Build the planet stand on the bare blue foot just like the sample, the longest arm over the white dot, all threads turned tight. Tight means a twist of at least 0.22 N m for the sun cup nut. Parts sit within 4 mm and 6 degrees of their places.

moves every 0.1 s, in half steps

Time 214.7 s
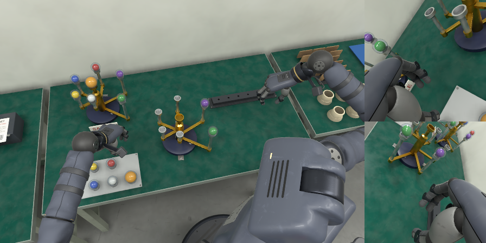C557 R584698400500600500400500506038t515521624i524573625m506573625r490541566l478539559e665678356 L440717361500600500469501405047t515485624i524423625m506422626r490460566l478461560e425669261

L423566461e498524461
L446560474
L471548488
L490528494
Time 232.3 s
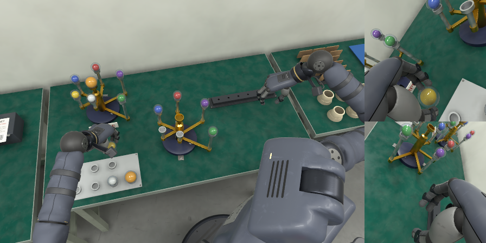C557 R584698400500600500400500506038t515521624i524573625m506573625r490541566l478539559e664679356 L436711360500600500469500405034t515479624i524430625m506430625r490459557l478459552e425666259

L603440534
L606450535
L607460537t501487498r500498499
L611474537
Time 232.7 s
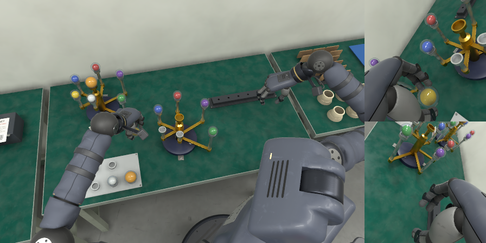C557 R584698400500600500400500506038t515521624i524573625m506573625r490541566l478539559e664679356 L462698369500600500469500405034t514479624i524430625m506430625r490458556l478458551e427660271

L609490536e525480570
Re503494496 L584510528e521488554
L556526516
L524532508
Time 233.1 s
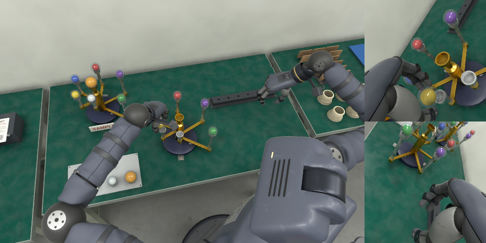C557 R584699400500600500400500506038t515521624i524573625m506573625r490541566l478539559e664679356 L481700375500600500469500405034t514479624i524430625m506430625r490457556l478458551e432658283

L505528502500500500500t501490498i499505499m500504499
L499520498t500497500i500502500m500501500
Lt500501500i500499500m500499500
Lt500502500i500498500m500498500
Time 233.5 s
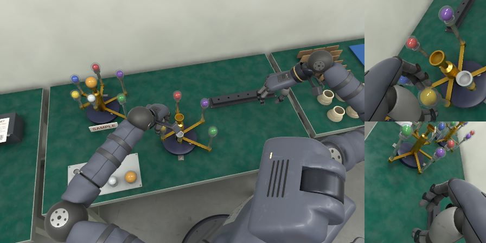C557 R584698400500600500400500506038t515521624i524573625m506573625r490541566l478539559e664679356 L482704375500600500469500405036t514480625i524430626m506429625r490457556l478458551e432660284

Lt500503500i500497500m500497500
Lt500504500i500496500m500496500
Li500494500m500495500r500502504l501502502
Lt501502500r500501503l500501503
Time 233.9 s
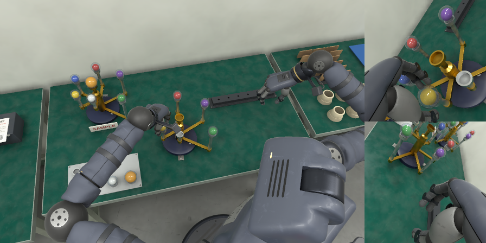C557 R584698400500600500400500506038t515521624i524573625m506573625r490541566l478539559e664679356 L482704375500600500469500405045t514484625i524425626m506425625r490457557l478459551e432660284

Lr500502507l500502506
Lt501500500m500499500r500501504l500501504
hold
Lr500500502l501500502
hold
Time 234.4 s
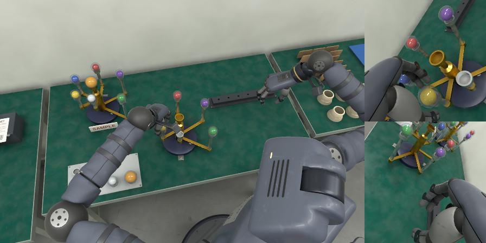C557 R584698400500600500400500506038t515521624i524573625m506573625r490541566l478539559e664679356 L482704375500600500469500405048t515485625i524422626m506422625r490459563l479461558e432660284

Lr500500502
Lr500500502l500500502
L500494500
L500474500r500501501
L496452497
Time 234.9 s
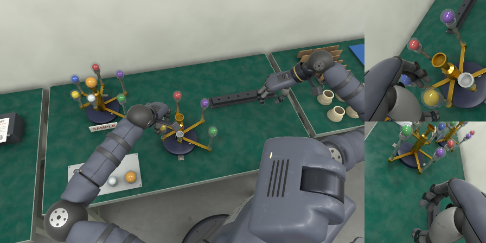C557 R584698400500600500400500506038t515521624i524573625m506573625r490541566l478539559e664679356 L482700375500600500469500405048t515485625i524422626m506422625r490460566l479461560e432659284

L484446486500502500500
L465454471
L436468450500506500500
L411486431500510500500e469504410
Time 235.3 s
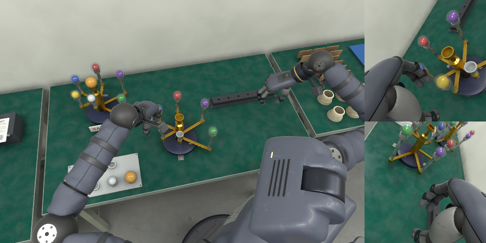C557 R584699400500600500400500506038t515521624i524573625m506573625r490541566l478539559e664679356 L471691367499600500465500406048t515484625i524422626m506422625r490460566l479461560e429656276

L402510424499514498500e472518402
L405530425499514498500e480530409
L410548430500514500500e486534413
L414560434500514500500
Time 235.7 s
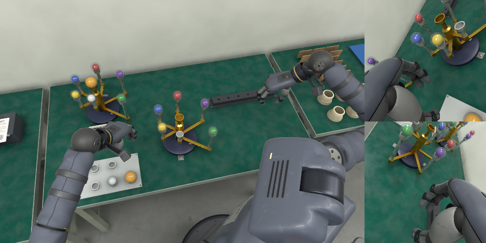C557 R584698400500600500400500506038t515521624i524573625m506573625r490541566l478539559e664679356 L450699350500600500455500410048t515484625i524422626m506422625r490460566l479461560e424662255

L420572438498514501500
L428584443498512501500
L439594451500512500500
L448598460500512500500
